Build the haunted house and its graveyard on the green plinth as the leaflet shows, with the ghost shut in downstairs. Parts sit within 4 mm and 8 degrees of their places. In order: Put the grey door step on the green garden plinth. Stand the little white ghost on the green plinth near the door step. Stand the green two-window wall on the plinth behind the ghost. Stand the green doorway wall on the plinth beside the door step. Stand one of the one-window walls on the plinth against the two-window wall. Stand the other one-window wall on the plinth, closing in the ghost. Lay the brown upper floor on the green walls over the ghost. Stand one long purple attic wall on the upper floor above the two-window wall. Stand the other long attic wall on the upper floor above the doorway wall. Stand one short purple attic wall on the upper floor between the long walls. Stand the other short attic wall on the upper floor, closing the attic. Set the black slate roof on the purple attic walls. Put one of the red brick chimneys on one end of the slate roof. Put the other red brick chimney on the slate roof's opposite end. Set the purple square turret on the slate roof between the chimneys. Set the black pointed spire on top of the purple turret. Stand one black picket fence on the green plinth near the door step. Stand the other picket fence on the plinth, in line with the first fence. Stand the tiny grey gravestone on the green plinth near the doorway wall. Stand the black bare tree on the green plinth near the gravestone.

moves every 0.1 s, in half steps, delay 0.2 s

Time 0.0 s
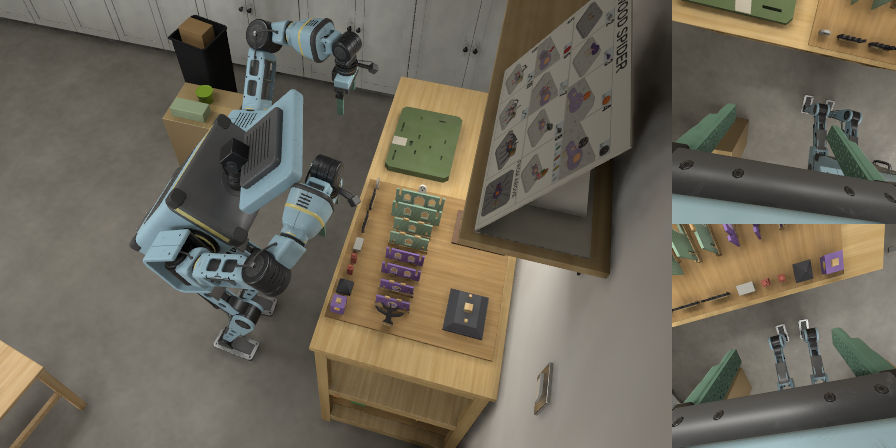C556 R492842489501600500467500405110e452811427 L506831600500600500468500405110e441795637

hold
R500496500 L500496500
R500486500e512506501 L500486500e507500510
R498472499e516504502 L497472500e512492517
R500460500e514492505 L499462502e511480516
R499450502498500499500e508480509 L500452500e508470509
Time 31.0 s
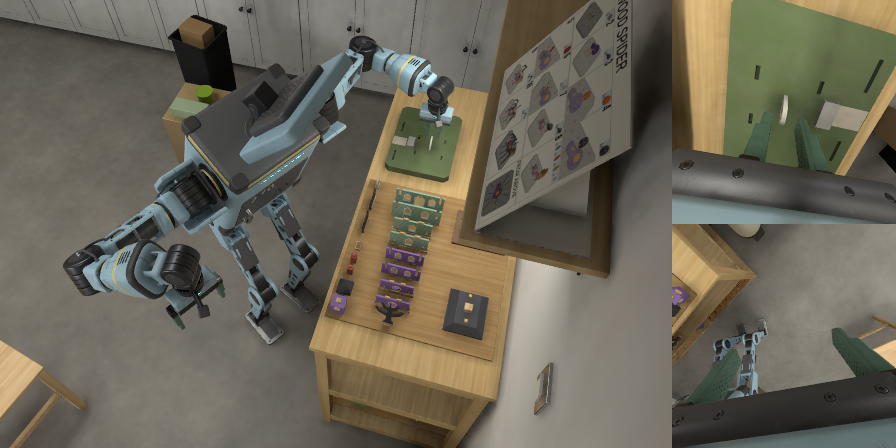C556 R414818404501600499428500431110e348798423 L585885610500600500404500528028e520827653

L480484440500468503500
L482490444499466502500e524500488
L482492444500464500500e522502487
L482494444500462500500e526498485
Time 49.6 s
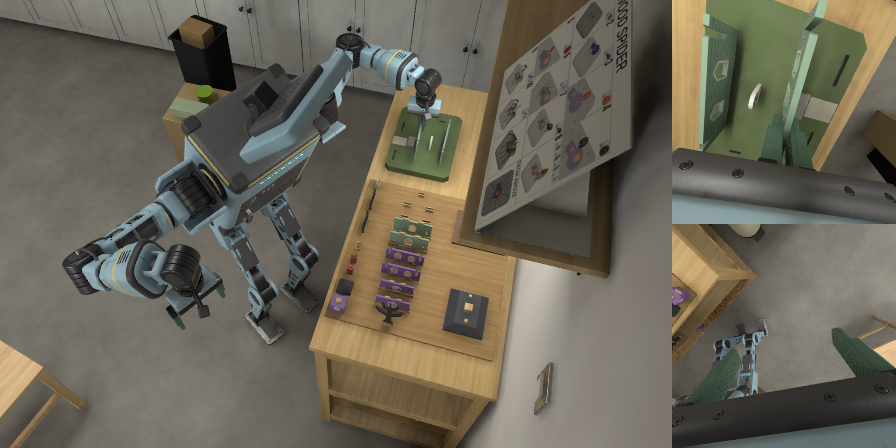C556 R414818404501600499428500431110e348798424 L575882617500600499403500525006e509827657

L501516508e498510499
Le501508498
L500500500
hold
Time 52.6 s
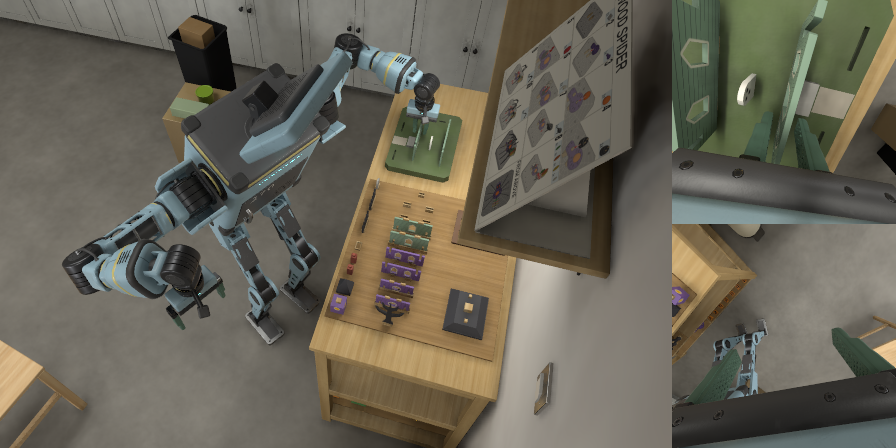C556 R414818404501600499428500431110e348798424 L576892621500600500404500528028e507828657

L499470502
L500454500
L499446494e499494502
L498448483e506496499
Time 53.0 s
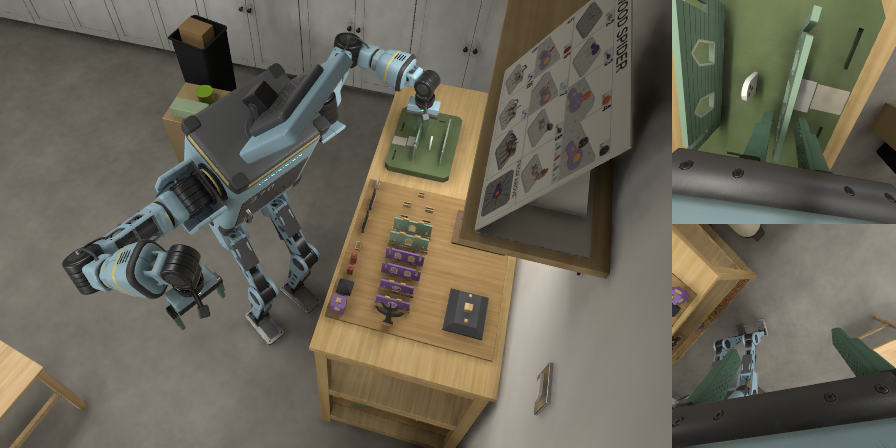C556 R414818404501600499428500431110e348798424 L575887621500600500404500528028e507827657

L495458464500496500500e516500495
L492468440500486500500
L490478423500476500500
L488486422499470502500
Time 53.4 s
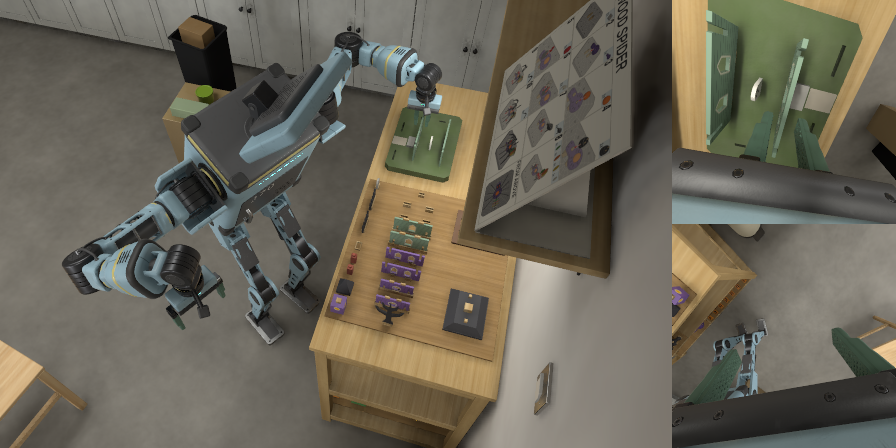C556 R414818404500600499428500431110e348797424 L575877616500600500403500526028e508826657

L489494424499466502500e546496482
L490498426499462502500e547500480
L489500424500462500500e549496477
L489502424500462500500e549492477
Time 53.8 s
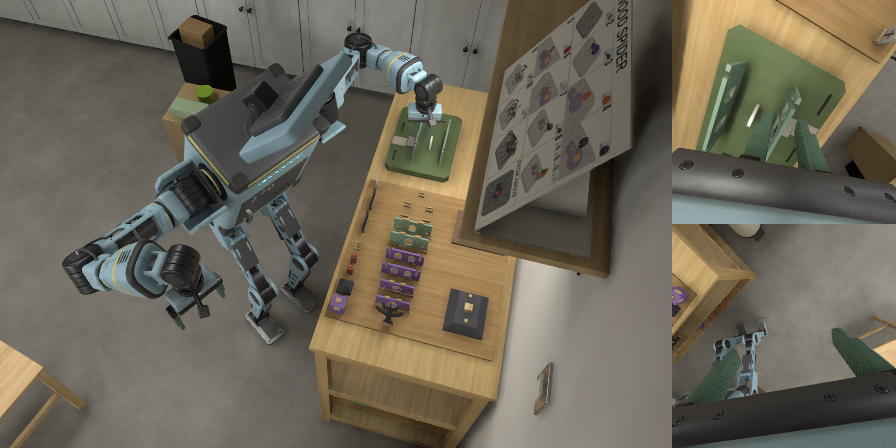C556 R414818404501600499428500431110e348797424 L573874599500600500400500502028e517825654

L489502424499462502503e553490472
L489502424499462502500e557488467
L489504427499462502500e556486465
L490502426499462502500e555486459
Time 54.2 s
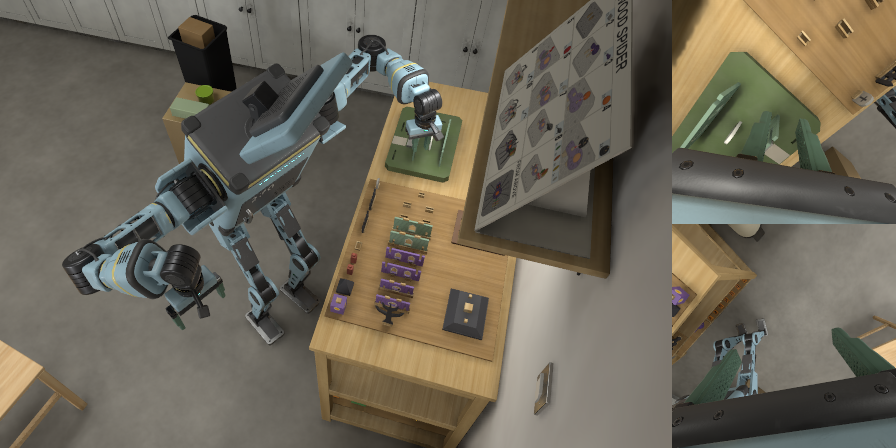C556 R414818404501600499428500431110e348798424 L570874582500600500404500474031e528823649

L489502424500462500500
L489502424500462500500
L489502427499464502500
L489502427499464502500
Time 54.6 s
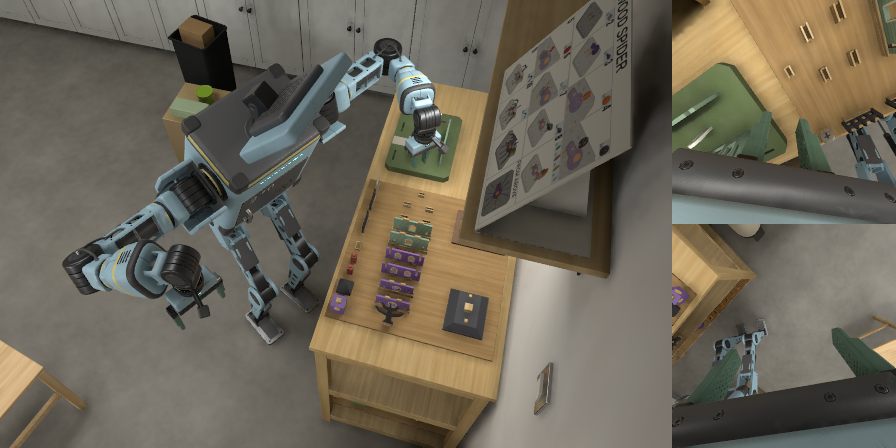C556 R414818404500600499428500431110e348798424 L568875566500600500415500448031e541820640

L490502426500462500500
L490502426500462500500
L490502426500462500500
L490504426500462500500e541484428
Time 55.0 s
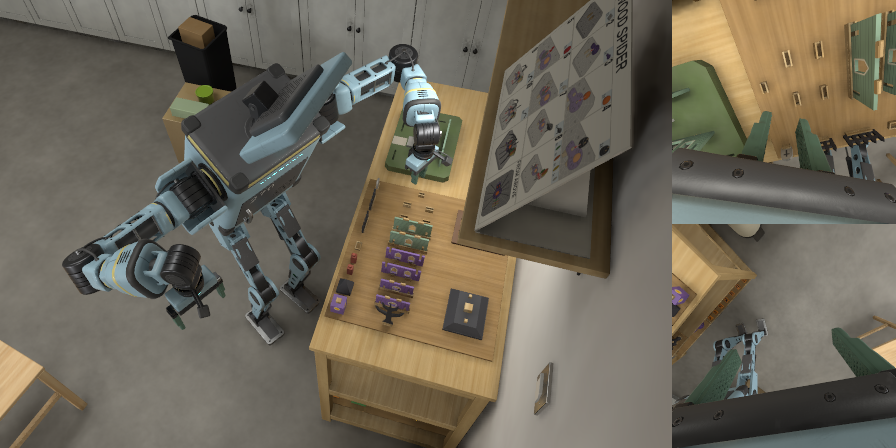C556 R414818404500600499428500431110e348798424 L566875549500600500433500426031e552817627

L489506424499462502500e536482427
L489508424499462502500
L490512426500466500500
L489518427500476500500
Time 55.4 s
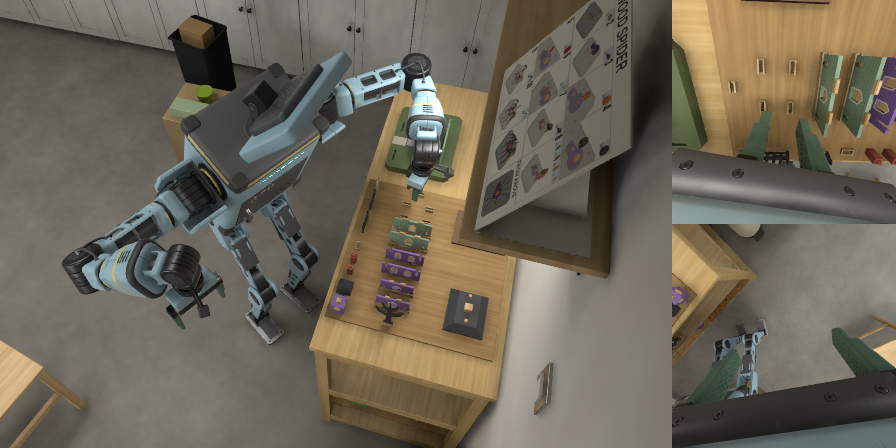C556 R414818404500600499428500431110e347797424 L564876533500600500456500410031e562813612

L491524438500486500500
L496528462
L498524483498498499500
hold
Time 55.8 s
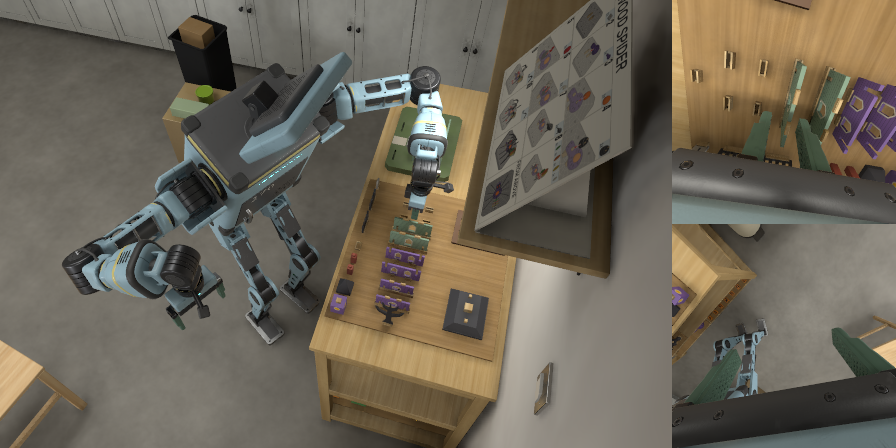C556 R414818404500600499428500431110e348797424 L562880518500600501471501404031e567813595

L500502500
hold
hold
L498514499
L497528498
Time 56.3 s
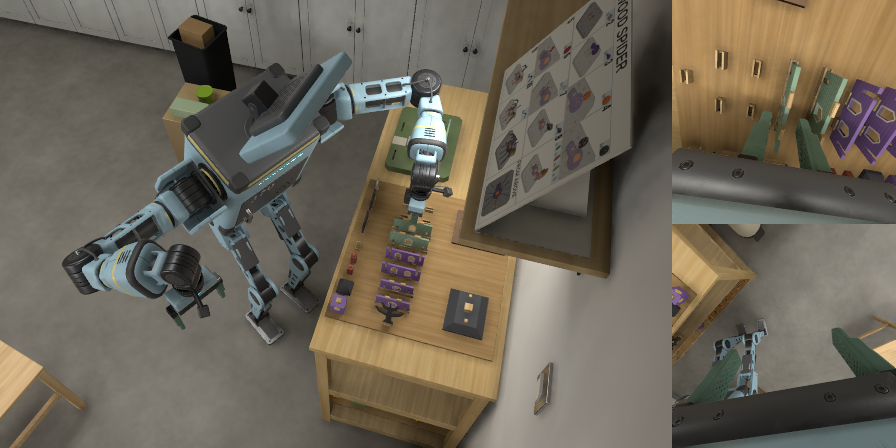C556 R414818404501600499428500431110e348797424 L562883517500600500472500404031e568814593

L498540499e502508494
L497544500e502508491
L498540499
L498530499
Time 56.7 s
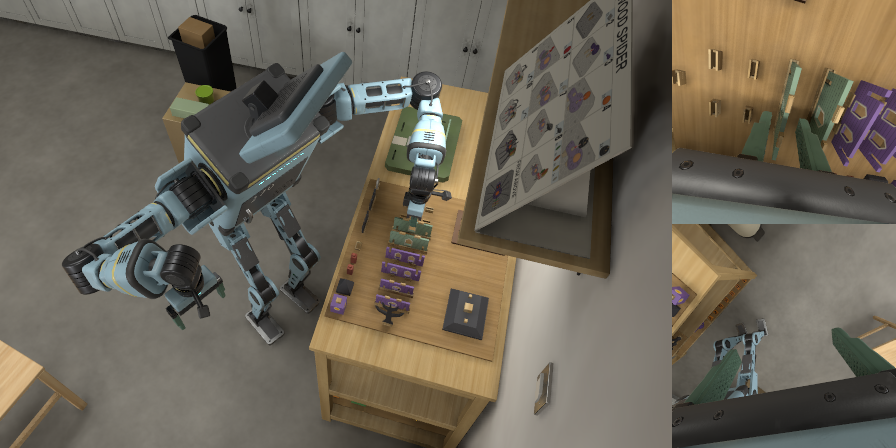C556 R414818404501600499428500431110e348797424 L562888517500600500472500404031e568815592

L500516500
hold
hold
L499500502500500500469
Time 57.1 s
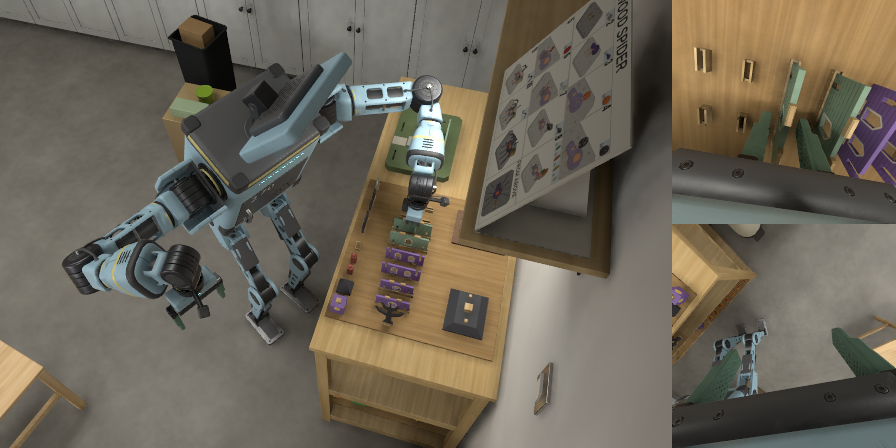C556 R414818404501600499428500431110e348797424 L561895517500600500472500404031e568817590

hold
hold
hold
hold
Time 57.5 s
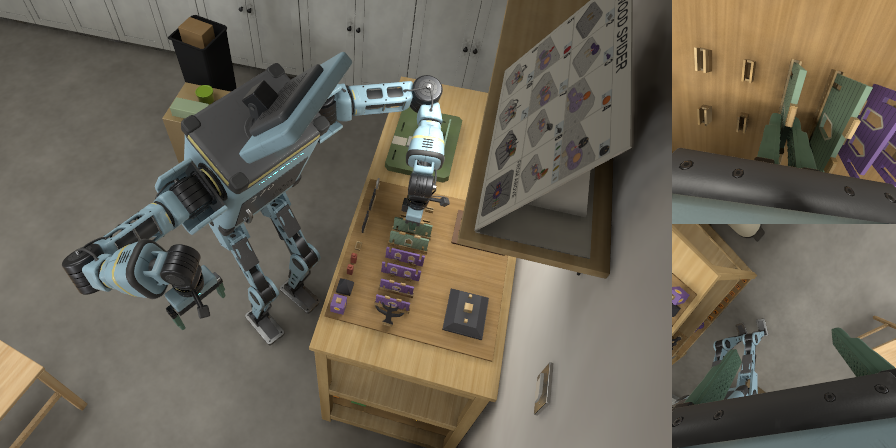C556 R414818404501600499428500431110e348797424 L561895517500600500472500404006e568818591

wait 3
L500488500
L500474500
L502456501
L502444507
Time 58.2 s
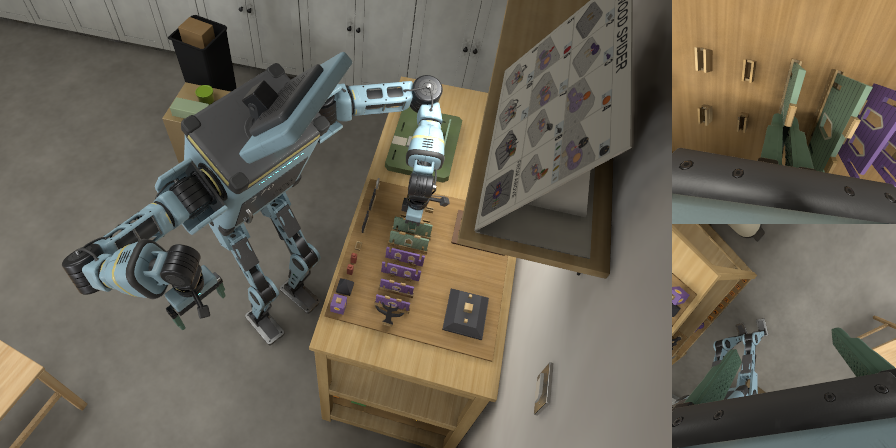C556 R414818404500600499428500431110e348797424 L561894517500600500472500404006e568817591

L506438522
L512438541
L518444563
L524454582
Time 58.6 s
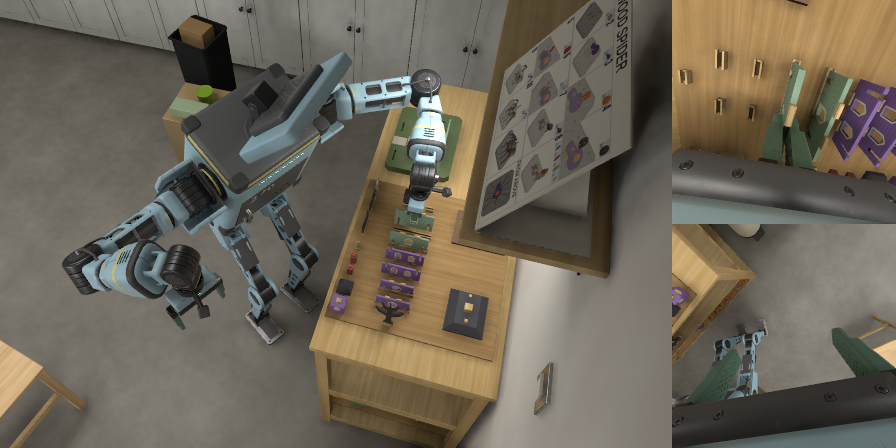C556 R414818404501600499428500431110e347797424 L562883519500600500472500404006e567814595

L525466593
L527476597
L528482600
L528486600501500498500
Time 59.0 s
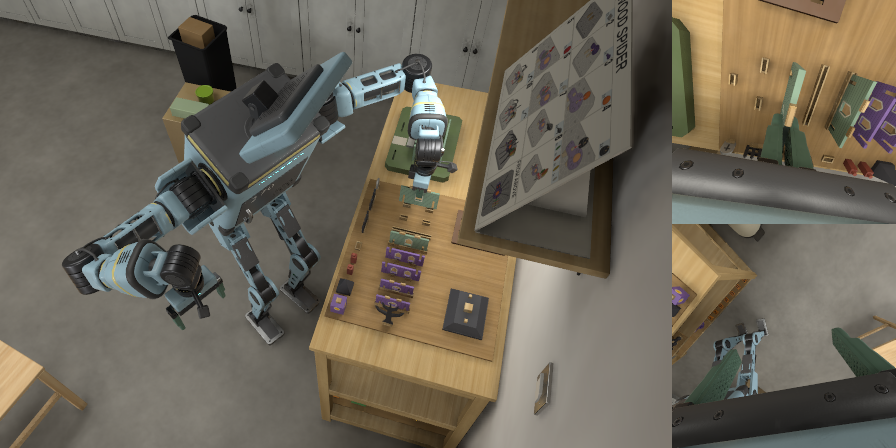C556 R414818404501600499428500431110e347797424 L566872536500600500472500404006e561813613

L528488600
L528488600e437522568
L528488600e438526561
L528488600e439524552
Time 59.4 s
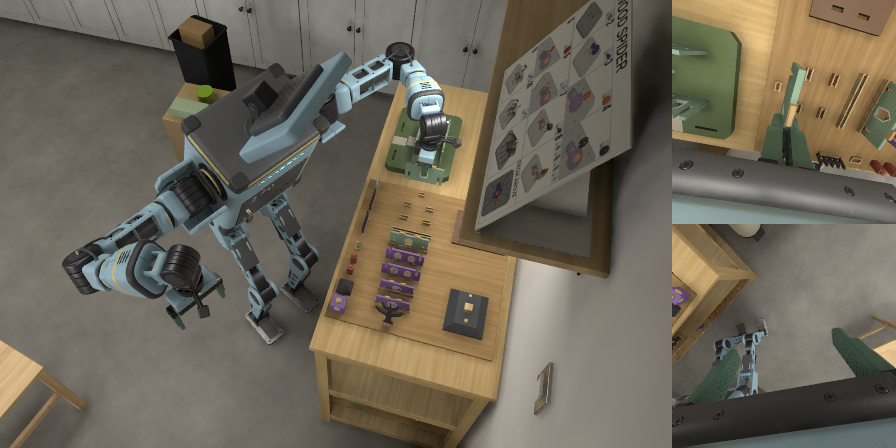C556 R414818404501600499428500431110e347797424 L572869558500600500472500404006e549817632

L528488600e442522544
L528488600e447520538
L529488601e452518531
L529488601
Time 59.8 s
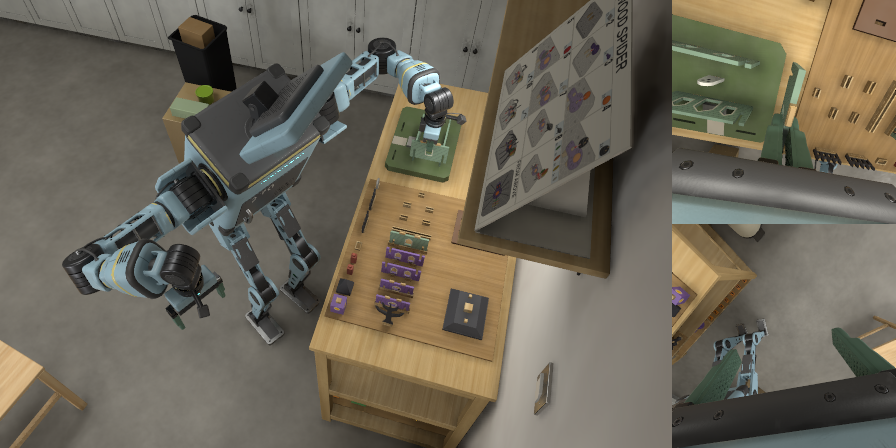C556 R414817404501600499428500431110e348798424 L578866580500600500472500404006e535822644

L528488600e458496523
L528490600e466486519
L528494600e466478519
L527498597
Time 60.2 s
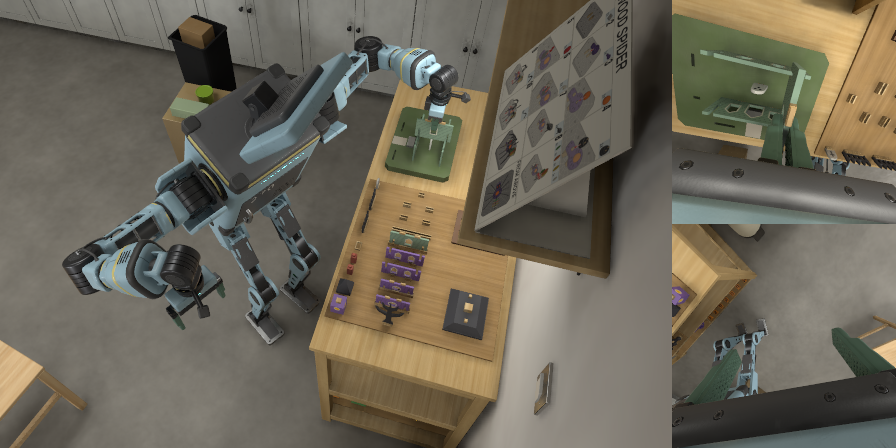C556 R414818404501600499428500431110e348798424 L584864602499600499472499404006e525824650

L525504583
L521512565
L512520541
L505522521
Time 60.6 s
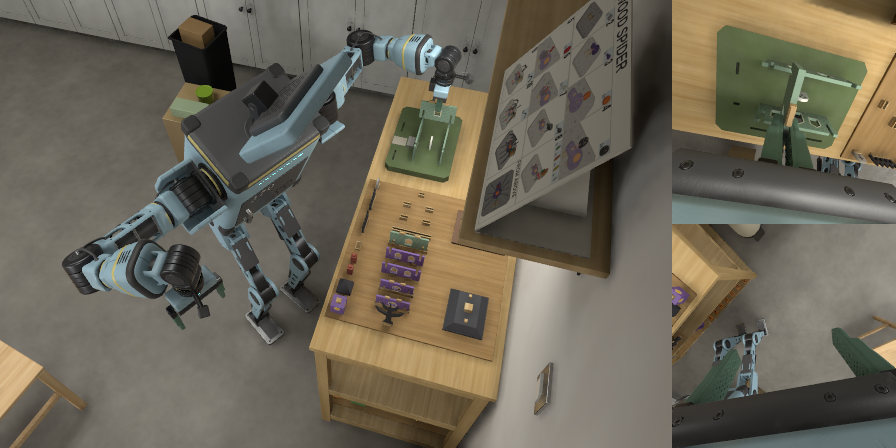C556 R414818404501600499428500431110e347797424 L589863623499600499472499404006e519821653

L501514508
L502506501501500498500
hold
hold
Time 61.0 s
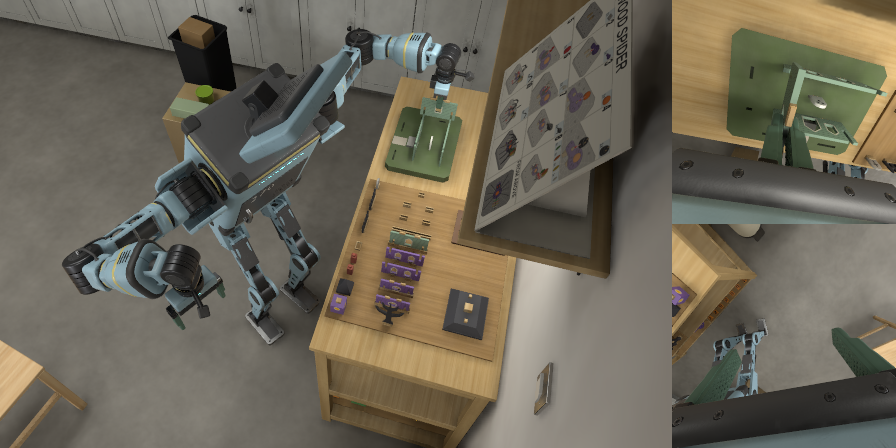C556 R414818404501600499428500431110e348797424 L591867629499600500472499404006e518821654

L500504497
L500510497
L498524499
L498538499499500502500
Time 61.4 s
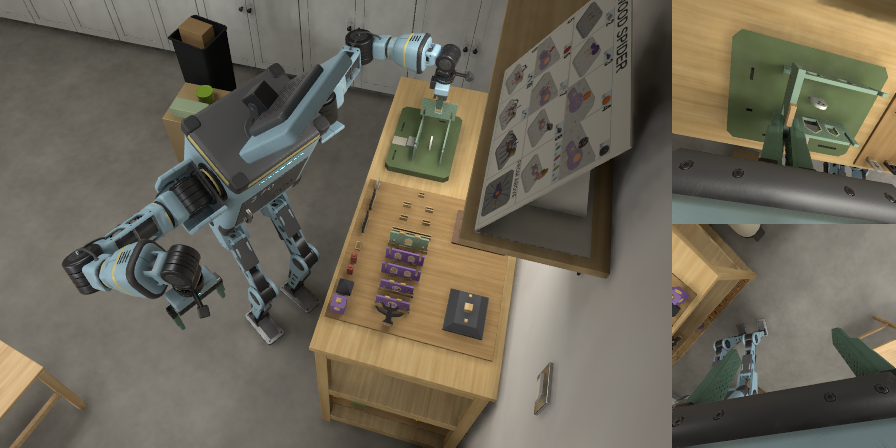C556 R414818404501600499428500431110e348797424 L591868629500600500472500404006e518821654

L500546500e504510498
L500544500e501514498
L500532500
L500520500
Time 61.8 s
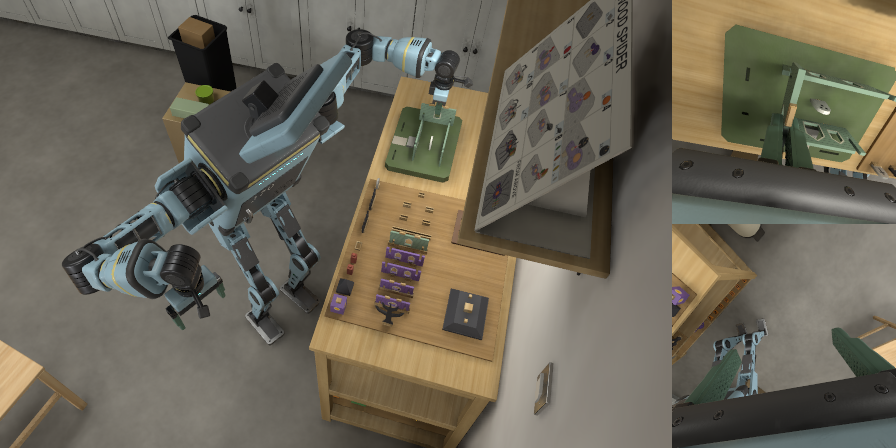C556 R414818404501600499428500431110e347797424 L591875629499600500472500404006e518822654

L500512500
L500514500
L500524500
L500532500
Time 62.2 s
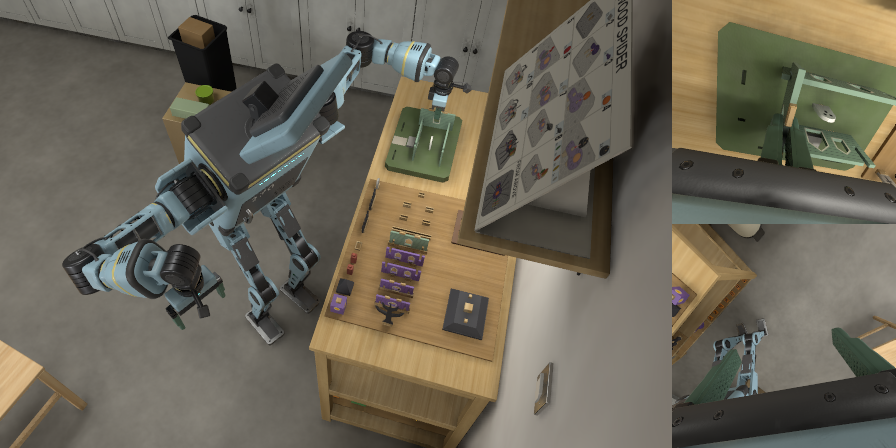C556 R414818404501600499428500431110e348798424 L591881629499600500472500404006e518823654

L500534500
L500530500
L500522500
L498516499
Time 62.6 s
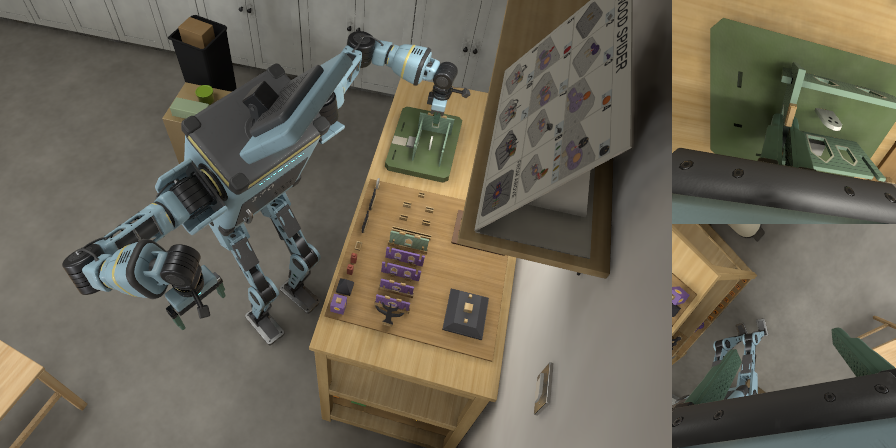C556 R414818404501600499428500431110e348798424 L591887629499600500472500404006e518823654

L498508499
L499508502
L499506502
hold
